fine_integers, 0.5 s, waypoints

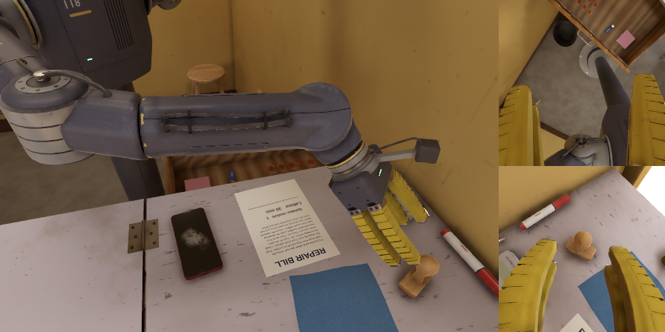R 906 -26 270, 71 12 -70, 18 -98 0, 63. L 369 248 570, 0 0 -100, 15 -99 0, 110. Camera 883 -385 670, -47 57 -68, 78 63 -1
90585,-2584,27015,-28234,-2514,-11957,6313,36923,24754,57025,-31324,-2369,-5,11012

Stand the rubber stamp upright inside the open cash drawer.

93831,-2067,23913,-28178,-2488,-12023,4830,36926,24750,57021,-31327,-2370,-1,11015
